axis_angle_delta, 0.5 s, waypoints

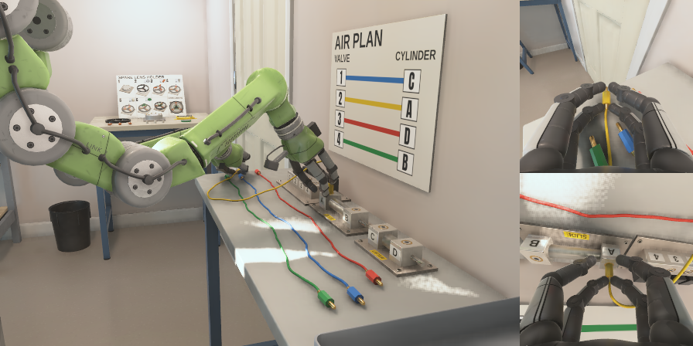R 646 3 65, 55 9 -83, -19 98 -1, 27, tips 18 -21 146, 18 21 146, -18 13 147, -18 -4 147. L 538 392 28, 44 75 -49, 86 -51 0, 3, tips 18 10 147, 18 -9 147, -18 -10 147, -18 12 148. Base. Camera 253 -830 321, 27 93 -24, 96 -28 -1

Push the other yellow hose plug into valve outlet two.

right position: 0.0 0.0 -0.1; rotation: -0.87 0.48 -0.05 0.1; gripper: 2.7; thumb: 0.0 0.0 0.0; index: 0.0 0.0 0.0; middle: 0.0 -4.7 -3.6; ring: 0.0 4.4 -3.9
left position: 0.0 -0.1 0.9; rotation: -0.37 0.93 0.09 0.6; gripper: 0.0; thumb: 0.0 -3.3 -2.0; index: 0.0 4.2 -3.1; middle: 0.0 4.4 -3.1; ring: 0.0 -4.5 -3.2
base: 0.0 -0.1 0.0
